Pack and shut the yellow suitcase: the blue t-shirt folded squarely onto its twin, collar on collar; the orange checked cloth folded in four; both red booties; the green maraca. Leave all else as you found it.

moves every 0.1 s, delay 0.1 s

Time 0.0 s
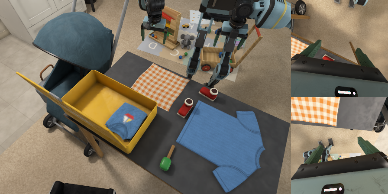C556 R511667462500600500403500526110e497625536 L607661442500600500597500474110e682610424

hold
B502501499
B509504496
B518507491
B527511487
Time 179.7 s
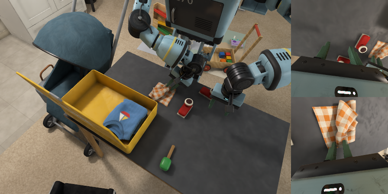C556 R532697402458590508422459546021e492620432 L576669350500600500416500554058e650592360

R508490498496498493500
R506490498497499494500
R504492498497499495500
R502495499
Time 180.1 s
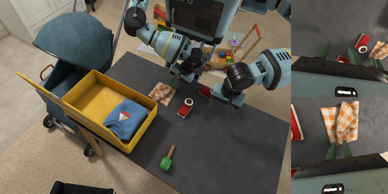C556 R536693401467594502417470547021e488618432 L576669350500600500416500554058e650592360

hold
hold
R499498500500497499500
R498495501500494498503
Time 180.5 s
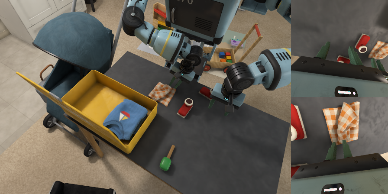C556 R536691400469595500416473547021e486617432 L576669350500600500416500554058e650592360

R496494501500493497500
R495494501500492497500
R494494501500490497500
R494494502500489497504
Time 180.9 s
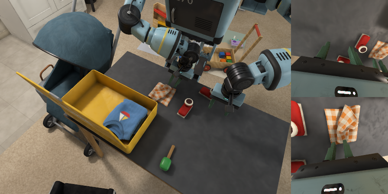C556 R535689401473596496411476538024e482615433 L576669350500600500416500554058e650592360

R493494503500489496500
R491495503500488496500
R491496502500487496500e481490505
R490497503500487496506
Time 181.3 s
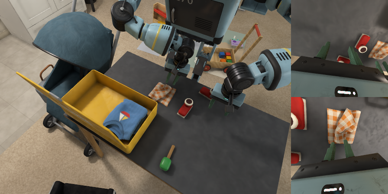C556 R531686402479597492404481522028e474613435 L576669350500600500416500554058e650592360

R488499504499485496500
R485500505498483496503
R482501507498483496500
R479502508498482497504
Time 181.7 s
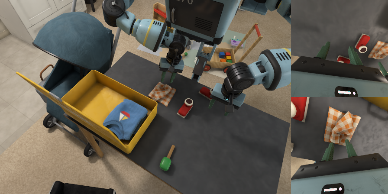C556 R526686404488598486401488500037e465609439 L576669350500600500416500554058e650592360

R478503509498481497500
R479503509498482496504e473489521
R480504508498482496500e476488520
R482504506498482497503
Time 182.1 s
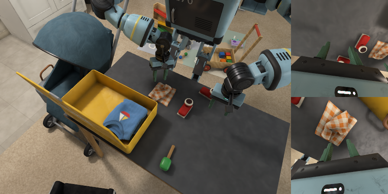C556 R517687407497598480404492473045e453605448 L576669350500600500416500554058e650592360

R485504505498482497500
R490504503497483496500
R494505500497486497500
R497506499498490498500
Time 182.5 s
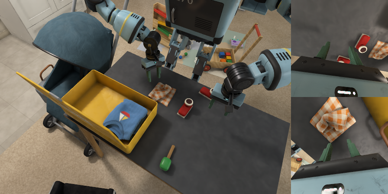C556 R511688409508597477414495448048e445602456 L576669350500600500416500554058e650592360

R499506498499493498500
R500507498499494498503
R500508498498495498500
R500509498498495498500
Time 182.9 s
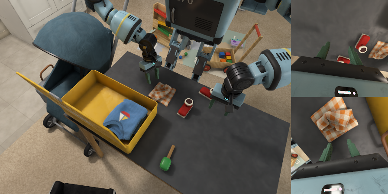C556 R510691409514596476422496438050e444602457 L576669350500600500416500554058e650592360

R501509499499496498500
R501508498499496498500
R502507498499496498500
R502506498499497499504
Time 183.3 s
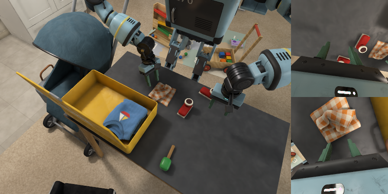C556 R510695408519595475426497433051e444604458 L576669350500600500416500554058e650592360

R505504496499498500500
R508502493
R509501491500499500500
R509501491500499500504e508499489
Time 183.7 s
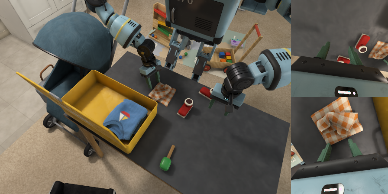C556 R512697406520595475428497430055e446605457 L576669350500600500416500554058e650592360

R509501492500499500500
R509501492
R508501492500499500500
R509501493500498501505
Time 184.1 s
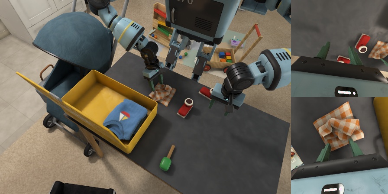C556 R516697402521595475429497429059e449606452 L576669350500600500416500554058e650592360

R508500493
R509500493500499501500
R509500493500499502500
R509500493501498503505
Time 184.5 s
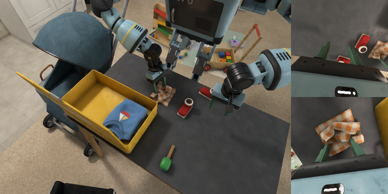C556 R520697399520595476431496428064e453606449 L576669350500600500416500554058e650592360

R508500493501498503500
R508500493501499503503
R509500494501499503500
R508500494502498503500
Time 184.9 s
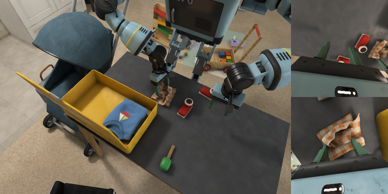C556 R524697396516596477433494426072e458606444 L576669350500600500416500554058e650592360

R508500493501498503500
R508500494501499503500e513496489
R505500497501499502500
R502499499500499501503
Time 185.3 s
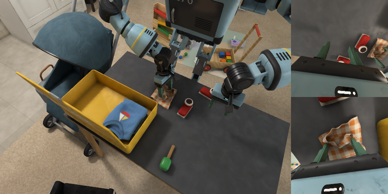C556 R527698393513597480435493425072e463606439 L576669350500600500416500554058e650592360

hold
hold
hold
hold
R499497500500501500500
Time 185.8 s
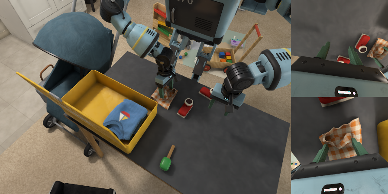C556 R528697393512597480435492424075e464605438 L576669350500600500416500554058e650592360

R498495500
R498493501501501500500
R499492501501501500500
R499490501501502501500
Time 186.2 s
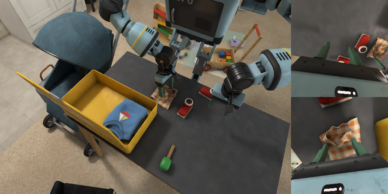C556 R527695393512597481434493425075e463604439 L576669350500600500416500554058e650592360

R499490501501502501503
R499490501
R499490501500502500500
R499491501
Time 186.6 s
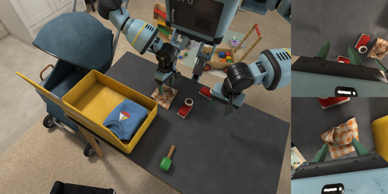C556 R527691394510598481433493426078e462601439 L576669350500600500416500554058e650592360

R499492501501502501500
R499494500501504501500
R500496500501506500500
R501498500501511499500
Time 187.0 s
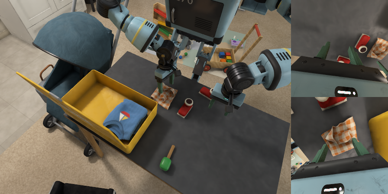C556 R526687394509598481429493430078e462599439 L576669350500600500416500554058e650592360

R501499500500516499503
R501499500500518499500e503503499
R500500500501519499500
R501500499500519499500
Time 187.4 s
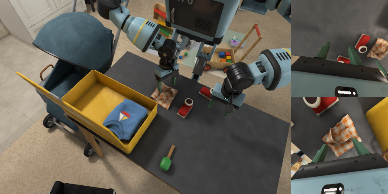C556 R527687394506598480414495448081e462601439 L576669350500600500416500554058e650592360

R501500499500519499500
R502499499500520499500
R502499499501519499500
R502499499501519499500e505504497
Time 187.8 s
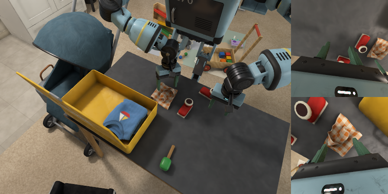C556 R527687394501598480403496476081e463604439 L576669350500600500416500554058e650592360

R502499499500519499500
R502500499500518499500
R503500499500517500503
R503500498500516500500
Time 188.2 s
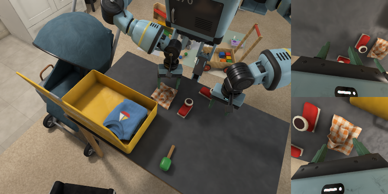C556 R528686393497598481400498504082e465606438 L576669350500600500416500554058e650592360

R503500498500516499500
R502500498500516499500
R503500499500515499500e506502498
R503499498500513499500
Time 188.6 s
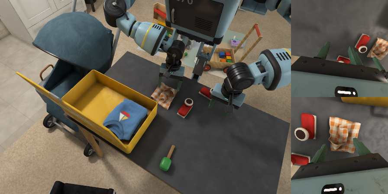C556 R529686392494598482404499528084e468609438 L576669350500600500416500554058e650592360

R503499498501513499500
R503501499501512499500
R503500498500511500500
R502500498500510500500
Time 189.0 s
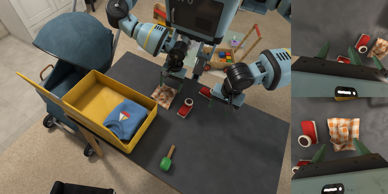C556 R530686392492598485411500545084e470611437 L576669350500600500416500554058e650592360

R502500499500508500500
R501500500500505500500
hold
hold
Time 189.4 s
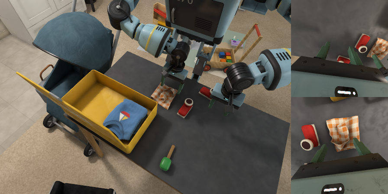C556 R531686391490598486416499554084e472612436 L576669350500600500416500554058e650592360

R494500501501499499492
R488500502502499498479
R483501503502500498500
R482502503502500499482
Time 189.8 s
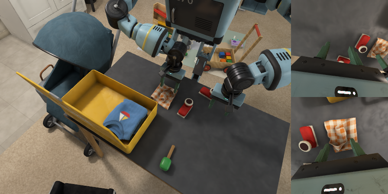C556 R528686392492599487416500554063e470612438 L576669350500600500416500554058e650592360

R481502503503500498500e486496507
R481502503504500498481
R481503503504500498500
R483504502504500498481
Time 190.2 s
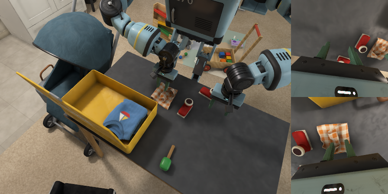C556 R520687394495600492416500554029e463611441 L576669350500600500416500554058e650592360

R487506502504500498500
R492506501503500498500
R494508500502500498500
R496510499502500499500
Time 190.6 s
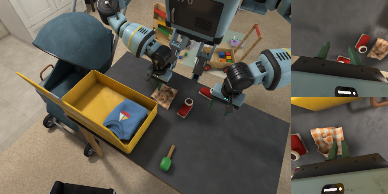C556 R514690394498600497416500554014e460611444 L576669350500600500416500554058e650592360

R498513500
R499515500501500499500
R499515500
R499514499
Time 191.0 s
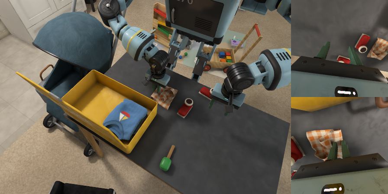C556 R513696394499600499416500554014e461614445 L576669350500600500416500554058e650592360

R499513499501500500500
R499512500e504503499
hold
R501504500500500500497
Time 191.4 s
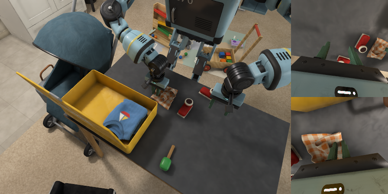C556 R513701394499600500416500554014e463617445 L576669350500600500416500554058e650592360

hold
hold
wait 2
R501502500500500498500
R503502499499500497509
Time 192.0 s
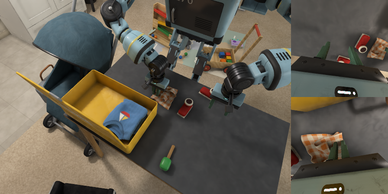C556 R513701394500600500416500554011e463617445 L576669350500600500416500554058e650592360

R504501498
R505501498500500500515
R505501497500500500500
R505501497500500500509
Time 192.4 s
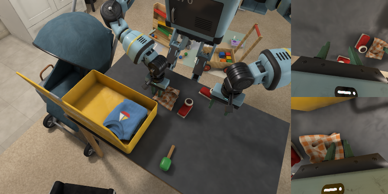C556 R514701393502600499416502554028e463617445 L576669350500600500416500554058e650592360

R504501498
R504501498500500500508
R504501497
R505501497500500500508
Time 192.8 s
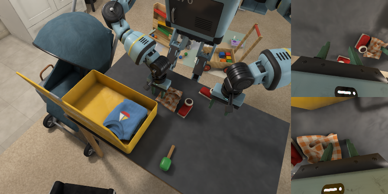C556 R516701392502600498416503554045e465618444 L576669350500600500416500554058e650592360

R505501498
R504500498500500500509
R504500497
R504500497500500500508
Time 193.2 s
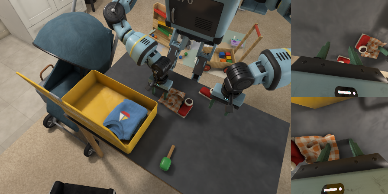C556 R518701391502600498416503554061e466618443 L576669350500600500416500554058e650592360

R504500497
R504500498500500500508
R505500498
R504500497500500500508
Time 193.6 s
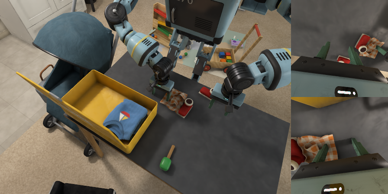C556 R520701390502600498416503554077e468619442 L576669350500600500416500554058e650592360

R504500497
R504500497500500500509
R504500498
R504500498500500500508
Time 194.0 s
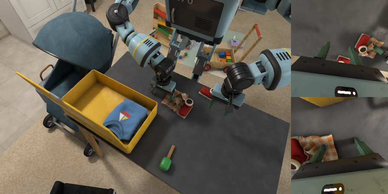C556 R522701388502600498416503554094e470619441 L576669350500600500416500554058e650592360

R504500497
R504500497500500500508
hold
hold
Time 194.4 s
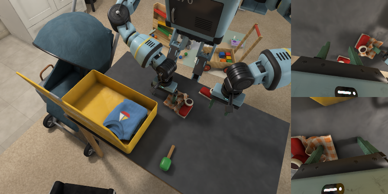C556 R523701387502600498416503554110e471619440 L576669350500600500416500554058e650592360

hold
hold
R501500500502500503500
R500499500503500505500
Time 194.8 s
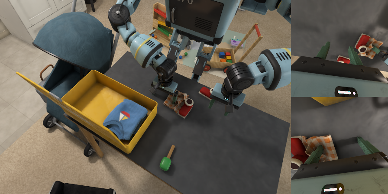C556 R523701387502600499416502554110e472619440 L576669350500600500416500554058e650592360

R500498500503500505500
R499499500503500505500
R497500502502500504500e505495495
R494501504
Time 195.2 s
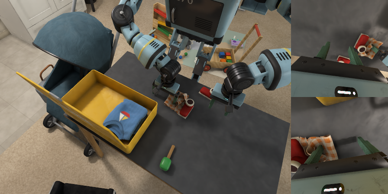C556 R524700387495600503416494554110e475618437 L576669350500600500416500554058e650592360

R491501506
R490502508
R489502508
R488501509
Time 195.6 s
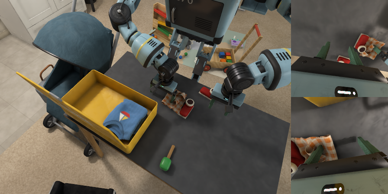C556 R520700390495600503416494554110e473617438 L576669350500600500416500554058e650592360

R487502509
R486502510
R486501510
R486501510
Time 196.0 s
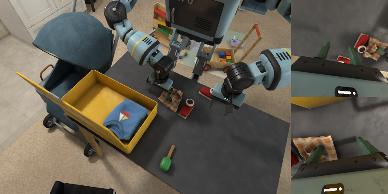C556 R515700394495600503416494554110e467617441 L576669350500600500416500554058e650592360

R487502510
R487502509
R488501508
R489501508e492496504
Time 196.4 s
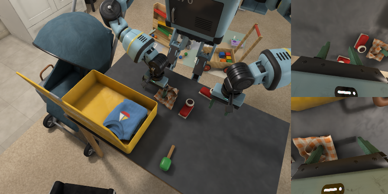C556 R510700397495600503416494554110e462616445 L576669350500600500416500554058e650592360

R491502507
R492502506
hold
hold
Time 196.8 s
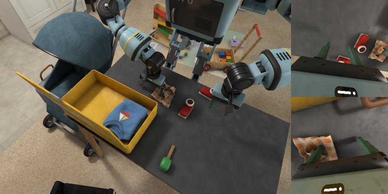C556 R507700400495600503416494554110e459615447 L576669350500600500416500554058e650592360

hold
R502497499
R504494498501500501488
R506492497
R507492496501500500482
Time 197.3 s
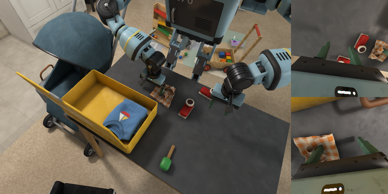C556 R508698399494600503416493554102e459614447 L576669350500600500416500554058e650592360

R507495496
R507498496500500500486
R507499496499500499500
R507500495499500499485
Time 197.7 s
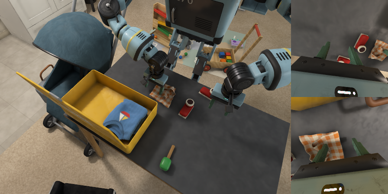C556 R510696398494600504416493554071e461614445 L576669350500600500416500554058e650592360

R507500495499500498500
R507501496499500498486
R507501496498500497500
R507501496497500496485
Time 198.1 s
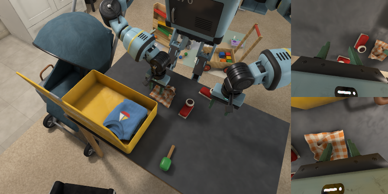C556 R513696396497600502416496554043e463615444 L576669350500600500416500554058e650592360

R506501496497500496500
R505501497498500496487
R503501498498500496500
R501501499498500496500
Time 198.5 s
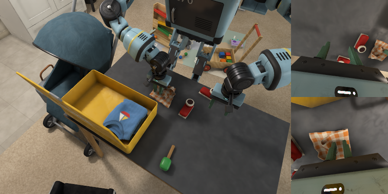C556 R516697394502600498416503554016e462616445 L576669350500600500416500554058e650592360

R501504500497500496500
R500507501497500496500e495502505
R500509501498500496500
R500508499498500496500
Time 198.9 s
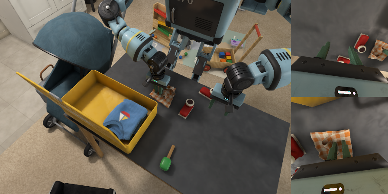C556 R517698394508600495416510554016e460617447 L576669350500600500416500554058e650592360

R500506500
R500504500
hold
hold
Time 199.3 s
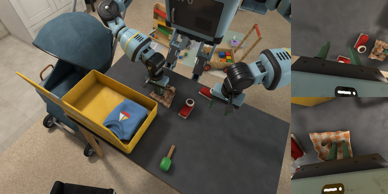C556 R517700394512599493417514553015e459618449 L576669350500600500416500554058e650592360

hold
R501504500500500501500
R502503499501500502508
R503503498
